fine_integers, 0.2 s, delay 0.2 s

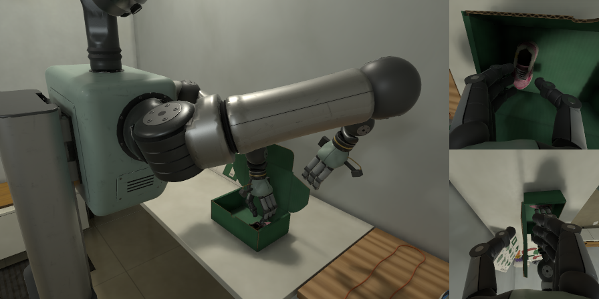R 608 -185 264, 1 42 -91, -100 -3 -2, 29, tips 0 -24 145, 23 23 146, 0 23 146, -23 23 146. L 532 -31 72, 0 -18 -98, -3 98 -18, 35, tips 0 28 144, 23 -26 146, 0 -25 146, -23 -19 145. Base. Camera -161 -653 702, 59 71 -38, 78 -63 2
60835,-18529,26375,-20043,19420,4247,2902,0,-2415,14465,2303,2273,14621,0,2257,14638,-2303,2258,14644,53248,-3140,7169,537,-31241,2841,3469,0,2772,14418,2303,-2556,14613,0,-2467,14580,-2303,-1892,14504,0,0,0

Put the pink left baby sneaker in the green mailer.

60802,-18531,26384,-20048,19424,4231,2951,0,-2459,14477,2303,2310,14631,0,2294,14648,-2303,2295,14653,52354,1302,13963,745,-31276,2489,5657,0,3822,14418,2303,-3643,14617,0,-3610,14581,-2303,-3604,14613,-4,9,4
